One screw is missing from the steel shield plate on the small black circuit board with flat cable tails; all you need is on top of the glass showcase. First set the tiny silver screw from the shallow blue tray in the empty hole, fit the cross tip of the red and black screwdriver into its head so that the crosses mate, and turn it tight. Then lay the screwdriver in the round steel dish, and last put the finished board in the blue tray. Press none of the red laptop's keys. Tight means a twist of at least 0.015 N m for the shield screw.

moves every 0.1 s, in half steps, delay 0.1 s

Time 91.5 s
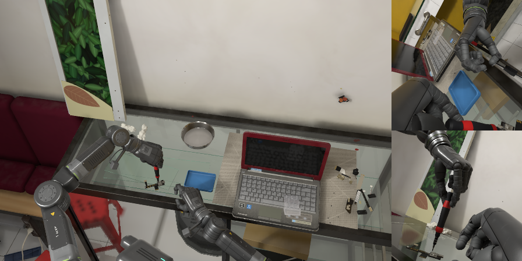C548 R460843474438557553488426566006t517532606i518562607m507544575r490540566l479539560e553850384 L442823497509595529404501527003t515466624i516441625m507455563r490457557l478459551e362786438

L503496497501412499500
L503494497501416499500
L501496496500418500500
L500496497500418500500e544436492
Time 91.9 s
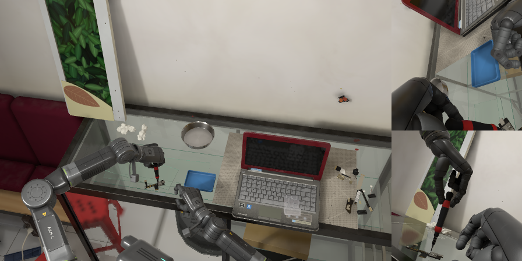C548 R460843474438557553488426566006t517532606i518562607m507544575r490540566l479539560e552850384 L441823497493595530404501472002t515466624i516441625m507455563r490457556l478459551e358774433

L503498497501414501500
L503496497501408501500
L503496497501402501500e592458507
L501496496501402501500
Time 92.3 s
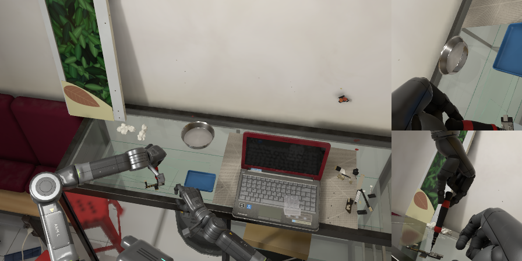C548 R460843474438557553488426566006t517532606i518562607m507544575r490540566l479539560e552850384 L440823496475595519443501418002t515465624i516441625m507455563r490457556l478459551e369762432

L503498494500400503500e609480509
L503498494499400501500
L504498496500400503500e603530522
L503498494500400503500
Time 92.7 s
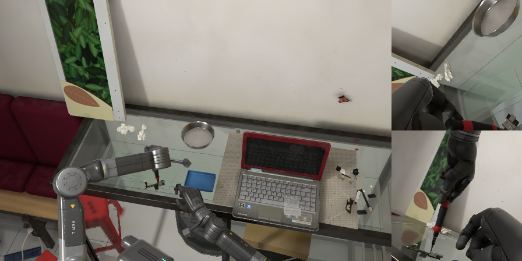C548 R460843474438557553488426566006t517532606i518562607m507544575r490540566l479539560e552850384 L440822495468595499508501400002t515465624i516441625m507455563r490457556l478459551e390758434

L501502493497412503500
L501500493499430501500
L501500493499454501500t501489497i501511497
L498500496t501494498i501506498
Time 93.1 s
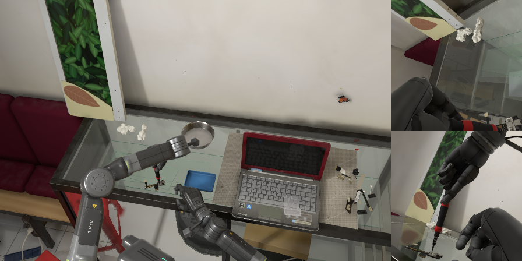C548 R460843474438557553488426566006t517532606i518562607m507544575r490540566l479539560e552850384 L441822494473594480564502423002t515465624i516441625m507455563r490457556l478459551e406766437

Lt501495499i501505499r500501500
Lm499500501r500501501l501500501
L497498497500500500500m499500502
hold
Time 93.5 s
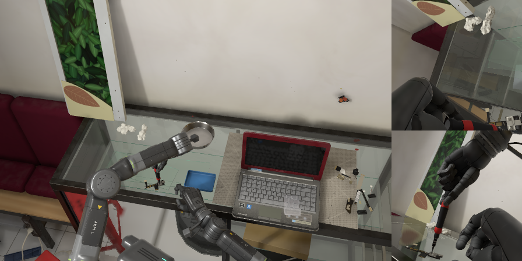C548 R460843474438557553488426566006t517532606i518562607m507544575r490540566l479539560e552850384 L441823494475594478571502429004t515466624i516440626m507455563r490457557l478459551e409768438

L500498497
hold
L499498504
L499498510
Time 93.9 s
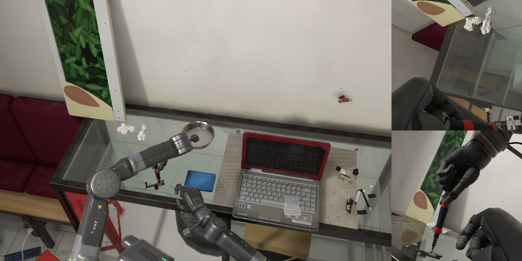C548 R460843474438557553488426566006t517532606i518562607m507544575r490540566l479539560e552850384 L442823494475594478571502429003t515466624i516440626m506455565r490458557l479459552e409768438

L500502508
L500504503
L499504499
L497500497
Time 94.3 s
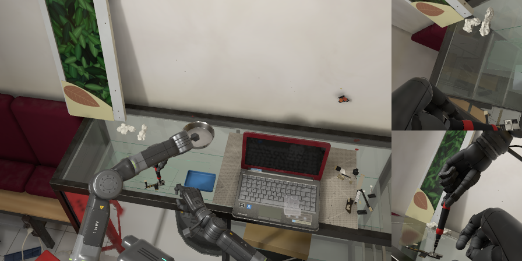C548 R460843474438557553488426566006t517532606i518562607m507544575r490540566l479539560e552850384 L442823496475594478571502429003t515466624i516440626m506455565r490458557l479459552e411769438

hold
Lt501494498i501507498
Lt501495498i501506498
L499498499
L497494497
L498492496l500500501
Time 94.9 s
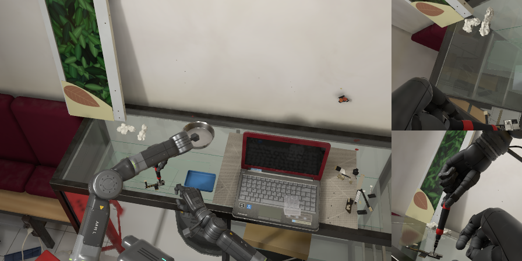C548 R460843474438557553488426566006t517532606i518562607m507544575r490540566l479539560e552850384 L442823496475594478571502429003t515466624i516441626m506455565r490458557l479459552e411769438

hold
hold
hold
hold
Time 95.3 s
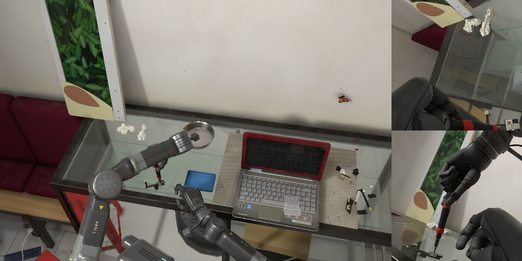C548 R460843474438557553488426566006t517532606i518562607m507544575r490540566l479539560e552850384 L442823496475594478571502429004t515467624i516441625m506455565r490458557l478459553e411769438

hold
L496496499
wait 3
L496498499
L494500500
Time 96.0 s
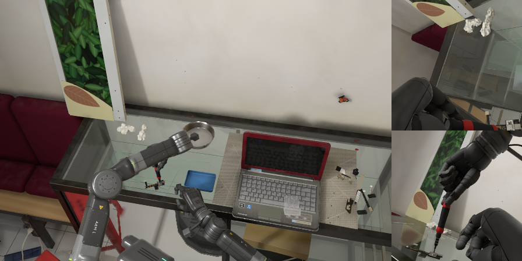C548 R460843474438557553488426566006t517532606i518562607m507544575r490540566l479539560e552850384 L441823496475594478571502429004t515467624i516441625m506455565r490458557l478459553e410769438

L494504500
L497506497
L497504497
hold
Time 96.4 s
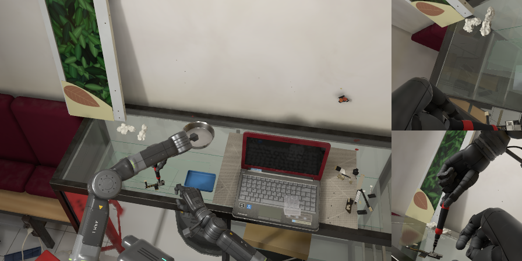C548 R460843474438557553488426566006t517532606i518562607m507544575r490540566l479539560e552850384 L441824496475594478571502429004t515466624i516441625m506455565r490458557l478459553e410769438

hold
Lt501494499i500506498
Lt501492498i500508497l500500499
L500498497t501490498i501510497m500500499r500500499
L500494497t502489497i502511497
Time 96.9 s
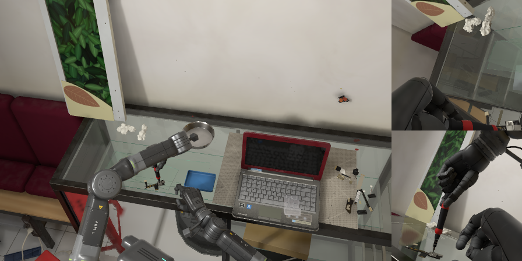C548 R460843474438557553488426566006t517532606i518562607m507544575r490540566l479539560e552850384 L441824496475594478571502429003t515466624i516441625m506455565r490458557l478459552e410769438

L499492499t502490497i502509497m500500498r500499499l500500499
Lt501495498i501505498
Lm501500500l501500500
Lm500500501r500501501
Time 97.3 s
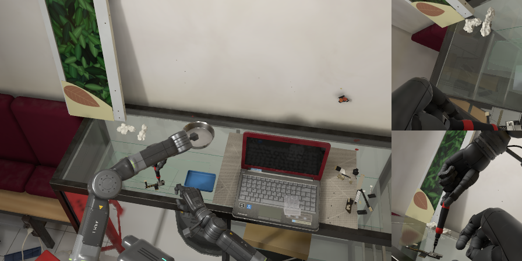C548 R460843474438557553488426566006t517532606i518562607m507544575r490540566l479539560e552850384 L441823496475594478571502429003t516466624i516441625m506455563r490457556l478459551e410769438

Lm500500502l501500501
L498496496
L500498494
L503498491
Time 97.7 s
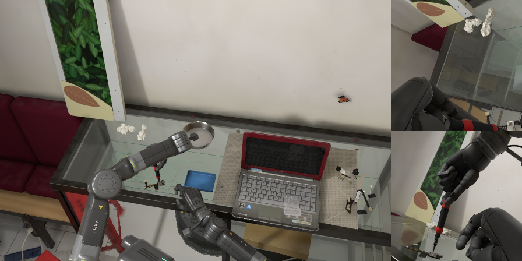C548 R460843474438557553488426566006t517532606i518562607m507544575r490540566l479539560e552850384 L441823496475594478571502429003t516466624i516440625m506455565r490458557l479459552e410769438

L501500493
L500502494
hold
hold
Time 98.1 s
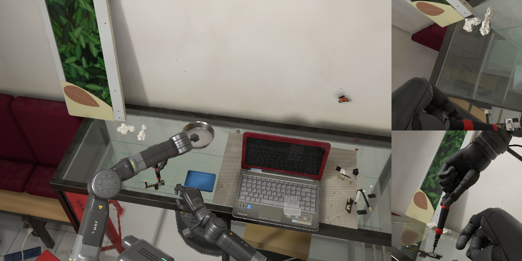C548 R460843474438557553488426566006t517532606i518562607m507544575r490540566l479539560e552850384 L441823495475594478571502429003t516466624i516440625m506455565r490458557l479459552e410769438

hold
hold
L499494499
hold
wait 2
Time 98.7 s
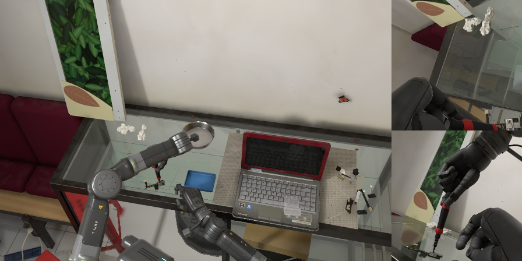C548 R460843474438557553488426566006t517532606i518562607m507544575r490540566l479539560e552850384 L441823495475594478571502429003t516466624i516440625m506455565r490458557l479459552e410769438

L497498497
L496498499
L496500499
L499504499
hold
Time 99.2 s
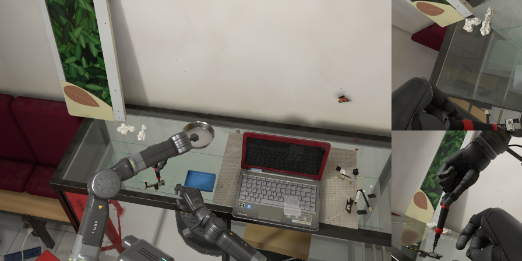C548 R460843474438557553488426566006t517532606i518562607m507544575r490540566l479539560e552850384 L441823495475594478571502429003t516466624i516440625m506455565r490458557l479459552e410769438

hold
Lt500494499i501508498
L497500497t500495499i501506498
Lt500494499i501507498
Lt501492498i501508498m500500499
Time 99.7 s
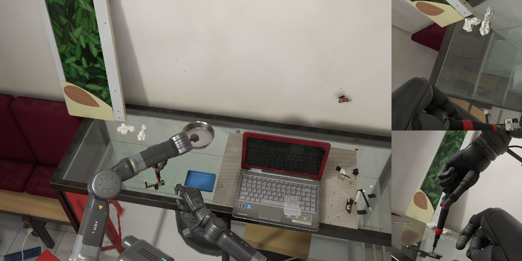C548 R460843474438557553488426566006t517532606i518562607m507544575r490540566l479539560e552850384 L441824495475594478571502429003t515466624i516441625m506455565r490458557l479459552e410769438

Lt501490497i501510497r499499499l500500499
L499502499t501489497i501512496
Lt501488496i502513495m500500499
Li502514495r500500499
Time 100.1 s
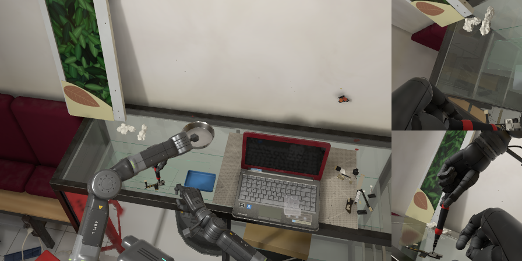C548 R460843474438557553488426566006t517532606i518562607m507544575r490540566l479539560e552850384 L441824495475594478571502429003t515466624i516441625m506455564r490457557l478459552e410769438

L497502497500508500500t502487496
L498502496500522500500i502513496
L500502497500536500500
L500502497499550499500e455476496
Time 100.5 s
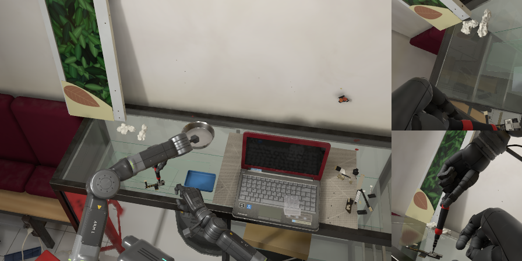C548 R460843474438557553488426566006t517532606i518562607m507544575r490540566l479539560e552850384 L441824495473594480566502425002t515465624i516441625m506455563r490457556l478459551e408768438

L498502496499558499500
L498502496500560500500
L498502496500562500500
L498502496500562500500
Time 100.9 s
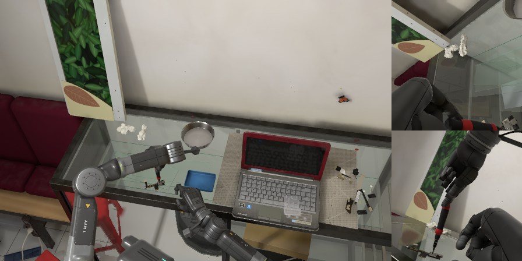C548 R460843474438557553488426566006t517532606i518562607m507544575r490540566l479539560e552850384 L441824495468594488539502408002t515465624i516441625m506455563r490457556l478459551e398764437

L498502496500556497500e442490492
L498502496500544497500
L498502496500528500500
hold
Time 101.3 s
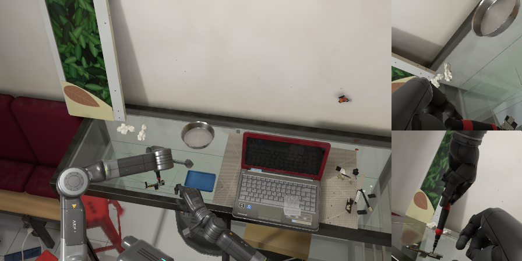C548 R460843474438557553488426566006t517532606i518562607m507544575r490540566l479539560e552850384 L441824496467594502501502400002t515465624i516441625m506455563r490457556l478459551e386762436

L500502497500504500500
hold
hold
L499496499
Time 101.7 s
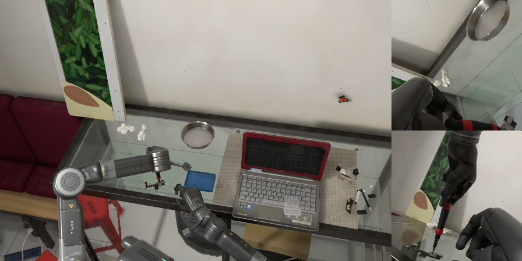C548 R460843474438557553488426566006t517532606i518562607m507544575r490540566l479539560e553850384 L442824496467594505492503400002t515465624i516441625m506455563r490457556l478459551e385762435

L499492499
L500492497
L501494496t500492498i501509497
Lt500496499i501506498
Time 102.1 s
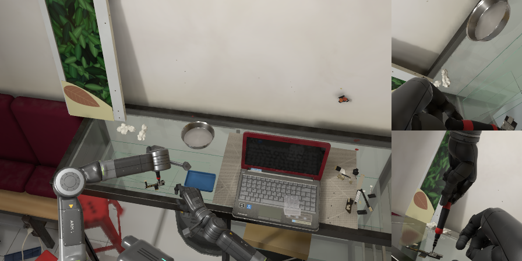C548 R460843474438557553488426566006t517532606i518562607m507544575r490540566l479539560e553850384 L442823496467594505492502400002t515466624i516441625m506455563r490457556l478459551e385761435

Lm500500501r500500501
Ll500500501
Lt500494498i501505498m500500502
hold
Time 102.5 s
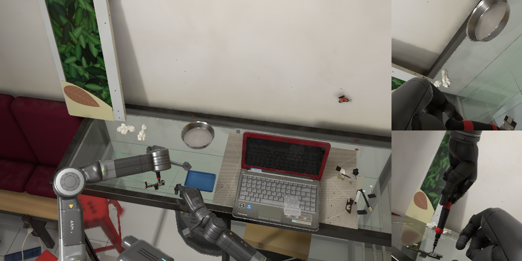C548 R460843474438557553488426566006t517532606i518562607m507544575r490540566l479539560e553850384 L442823496467594505492502400004t515467624i516441625m506455564r490457557l478459551e385761435

R501496499497500503500 L500494497
R504490496493502510500 L500490497
R505482494488506519500 L500486497
R507478493484508526500 L499486499
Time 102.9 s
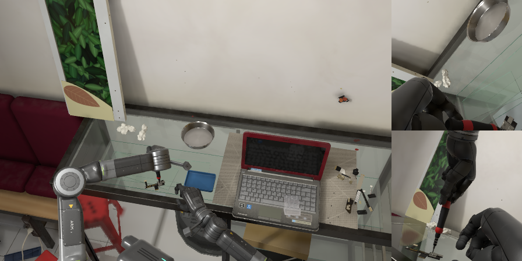C548 R461842474436557552491427568006t517532606i518562607m507544575r490540566l479539560e553850383 L442822496467594505492502400003t515466624i516441625m506455565r490457557l478459552e385761435

R507478496481508529500 L499488499
R506480500483508530500
R500482506481508532500
R496484510480508530500
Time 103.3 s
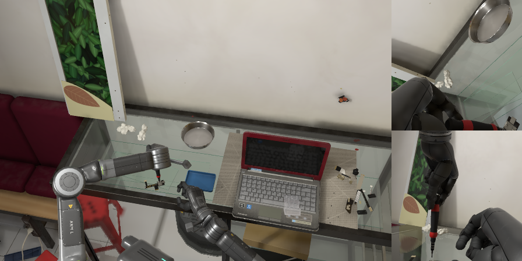C548 R462838473429550549508436576006t517532606i518562607m507544575r490540566l479539560e550854381 L442820496467594505492502400003t515466624i516441625m506455565r490457557l478459552e385761435

R493486513480508530500
R492490517481510529500
R491492519480510530500
R489490520480508530500
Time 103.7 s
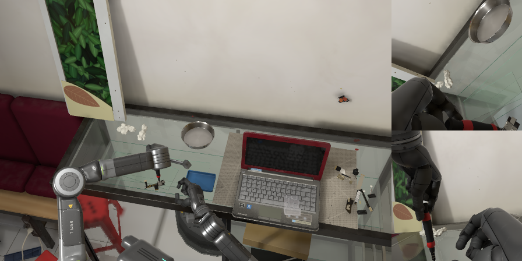C548 R461836476422540547525451583006t517532606i518562607m507544575r490540566l479539560e544859382 L442820496467594505492502400003t515466624i516441625m506455565r490457557l478459552e385761435

R489492520483508530500e459516508
R489492520483510530500
R491490522481510529500
R489492520480508530500
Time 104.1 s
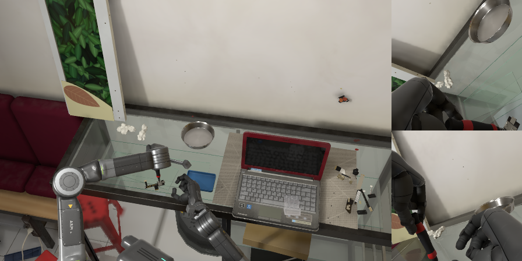C548 R458834481417529547539470587006t517532606i518562607m507544575r490540566l479539560e535863383 L442820496467594505492502400003t515466624i516441625m506455565r490457557l478459552e385760435

R489492520481508529500
R489492517482508527500
R492492514485506522500 L500496497
R495494509491506516500
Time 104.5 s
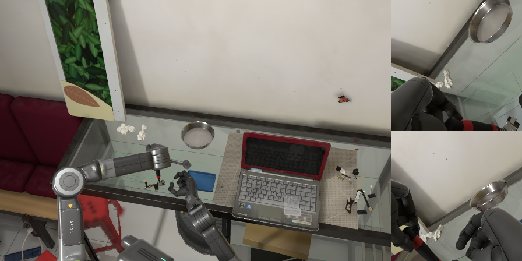C548 R456832486415519549548491587006t517532606i518562607m507544575r490540566l479539560e525866385 L442821496467594505492502400003t515466624i516441625m506455565r490457557l478459552e385760435

R496496504493504510500
hold
R501496499
hold
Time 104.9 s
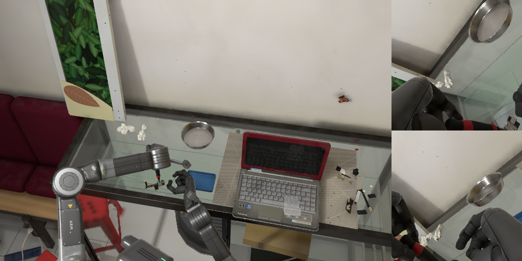C548 R455831487415514550551500586006t517532606i518562607m507544575r490540566l479539560e521867386 L442820496467594505492502400003t515466624i516441625m506455565r490457557l478459552e385760435

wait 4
R501498496 L501498496
hold
hold
hold
Rt500499501i499501502
Rt501493509i499510511m499500510
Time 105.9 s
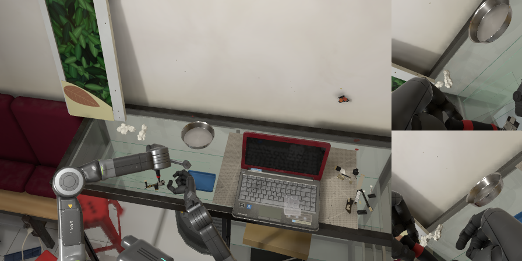C548 R455831487415514550551500586006t517532606i518562607m507544575r490540566l479539560e521867386 L442820495467594505492502400003t515466624i516441625m506455565r490457557l478459552e385760435

Rt501481516i500525517m498514534
Rt500464516i503536514m497543547
Rt499466508i506532505m500557538
Rt498476501i506518500m502544517
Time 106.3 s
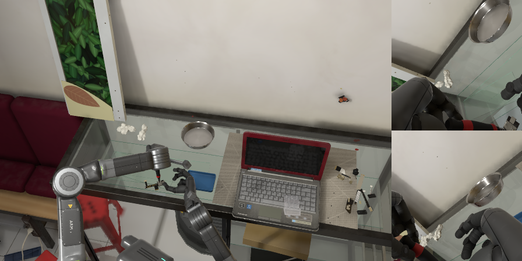C548 R455831487415514550551500586061t518505625i519594626m504568618r490540566l479539560e521867386 L442820496467594505492502400003t515466624i516441625m506455565r490457557l478459552e385760435

Rt498489498m502525502
Rt498496499i502501500m501511500
Rt499498500
Rm500503500
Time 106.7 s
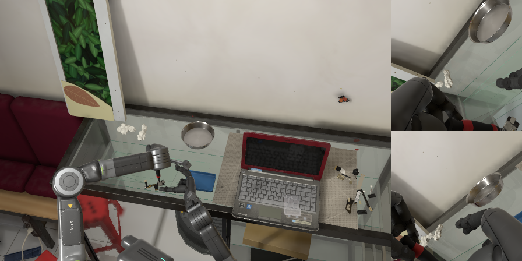C548 R455831487415514550551500586096t516488623i524604625m506605626r490540566l479539560e521867386 L442820495467594505492502400003t515466624i516441625m506455565r490457557l478459552e385760435

Rt500503501i500499500m500500499
R499498499t500511502i500493501m500494500
R496498502t500515502i500488501m500488500
R490498505i500487500m500488500
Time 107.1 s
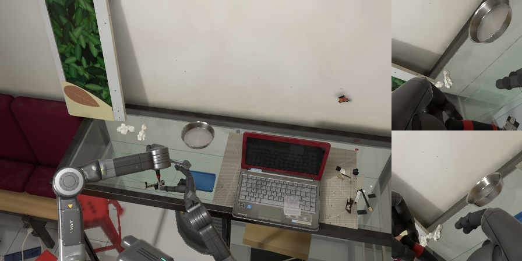C548 R455831487415514550551500586092t515495625i524600625m506603625r490540566l479539560e521867386 L442820495467594505492502400003t515466624i516441625m506455565r490457557l478459552e385760435

R486500506t500509499i500489500m500488500
R483502506t500508499i500489500m500488500
R485502508t500510499i500488500m500488500
R485502508t500513500i500489500m500488500
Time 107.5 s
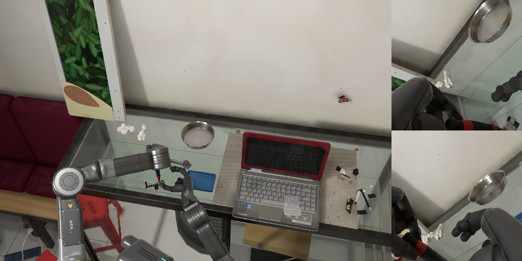C548 R452832489415514550551500586063t515508624i524585626m506587625r490540566l479539560e518866387 L442820496467594505492502400003t515466624i516441625m506455565r490457557l478459552e385760435

R485500508t500512500i500488500m500488500
R485500508t500510500i500495500m500489500
R485500508501500501500t500502500i500495500m500495500
R485502508t500502500m500497500
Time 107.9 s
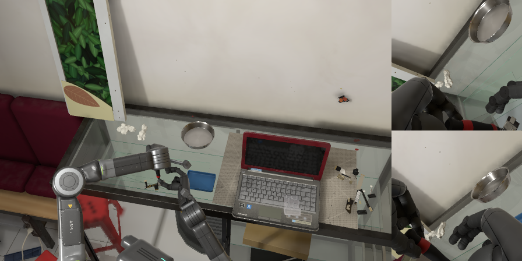C548 R449833491415514550551500586039t515520624i524573626m506574625r490540566l479539560e515866388 L442820496467594505492502400003t515466624i516441625m506455565r490457557l478459552e385760435

R485502508t500499500e489496509
R485500508t500505499i500497499m500497499r500500499l500500499e489496509
R485500508t500502500i500499500m500499500r499500500l501500500e486496509
R486502506t500503500i500498500m500498500e486496506
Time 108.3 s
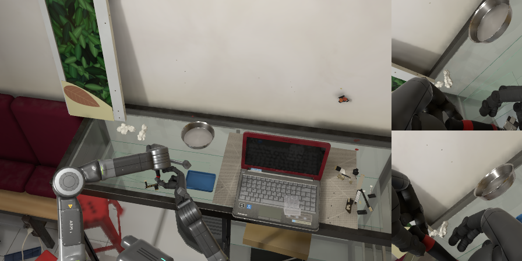C548 R446833493415514550551500586034t515521624i524570625m506570625r490540566l479539559e512866390 L442821496467594505492502400003t515466624i516441625m506455565r490457557l478459552e385760435

R486502506t500507499i499496499m500496499r500500498l500500498e486496506
R490500505t499500500i500501500m500501500r500500501l500500501e487498505
R492500503r500500501l500500501e490498505
Re494498503
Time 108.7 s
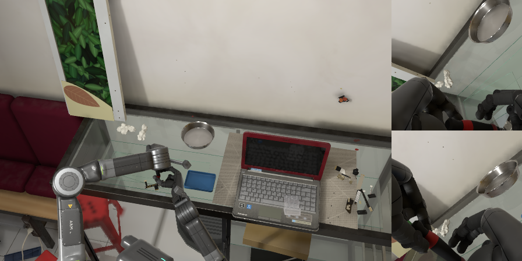C548 R443834495415514550550500586027t515526624i523568625m506568625r490540565l479539559e509865391 L442821496467594505492502400003t515466624i516441625m506455565r490457557l478459552e385760435

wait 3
Ri500499500
Rt500503500m500499500l500500499
Rt501507499i499496499m500497499r500500498l500500498
Rt501502500i500499500m500499500r500500499l500500499
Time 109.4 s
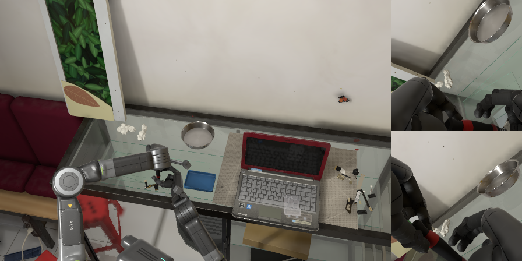C548 R443834495415514550551500586031t515524624i524570625m506570625r490540566l479539560e509865391 L442820496467594505492502400003t515466624i516441625m506455565r490457557l478459552e385760435

Rt500498500r501500500l501500500
Rr500500501
Ri500501500
hold
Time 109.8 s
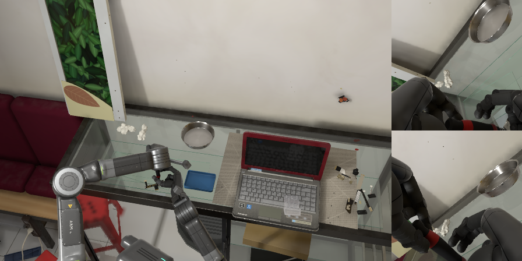C548 R443834495415514550551500586030t515524624i524569625m506569625r490540566l479539559e509865391 L442820496467594505492502400003t515466624i516441625m506455565r490457557l478459552e385760435

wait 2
R504496498t500502500i500497500m500497500
Rt500504500i500496500m500496500
R503498497i500496500m500495500
Rt500503500i500495500m500495500
Rt500503500i500495500m500495500
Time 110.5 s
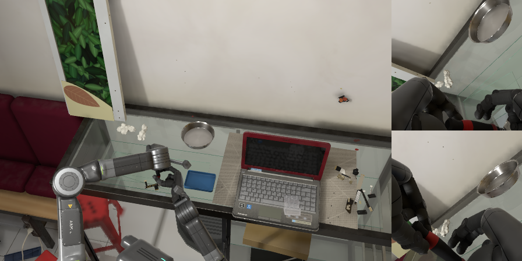C548 R443834495415514550551500586023t515527624i524566625m506566625r490540566l479539559e509865391 L442820496467594505492502400003t515466624i516441625m506455565r490457557l478459552e385760435

Ri500495500m500495500 Lt501495499r500500501
Rt500503500i500495500m500495500
Rt500503500i500495500m500495500
Rt500503500i500495500m500495500
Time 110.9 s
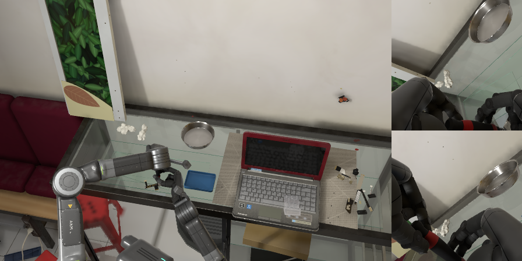C548 R443834495415514550551500586015t515530624i524560625m506560625r490540566l479539559e509865391 L442820496467594505492502400003t515466624i516441625m506455565r490457558l478459552e385760435

Rt499500500i500499500m500499500
Rt500505499i499498499m500499499r500500499
Rt501509497i499497498m500497497r500500497l500500497
Rm500497498
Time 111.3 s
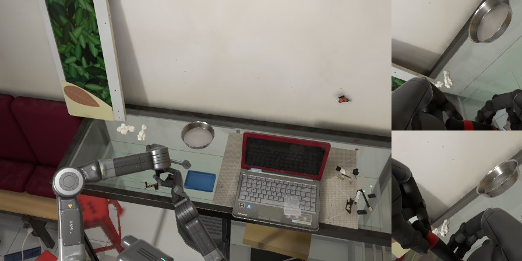C548 R443834495415514550551500586013t515530624i524558626m506558626r490540566l479539559e509865391 L442820495467594505492502400004t515466624i516441625m506455565r490457558l478459552e385760435

Rt501509498i499495499m500495499r500500497l501500497
Rm500495499r500500497l501501498
Rl501501498
Rr500500497l500500498
